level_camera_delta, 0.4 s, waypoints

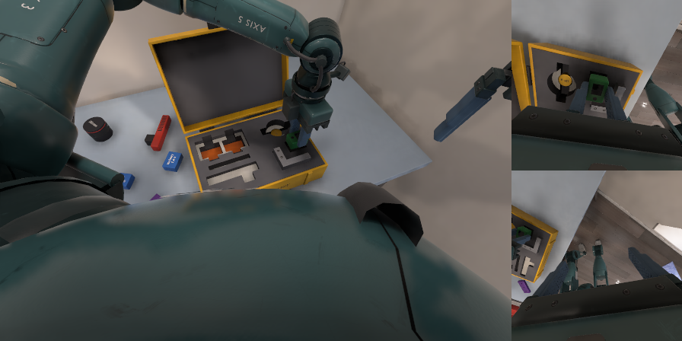R 308 223 172, 0 100 0, 91 0 -41, 110. L 100 398 337, 0 100 -1, 36 -1 -93, 31. Base. Head 24 59. Camera 496, 0 86 52, 100 0 0

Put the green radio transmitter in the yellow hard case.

R500500500 L500504501500500500489
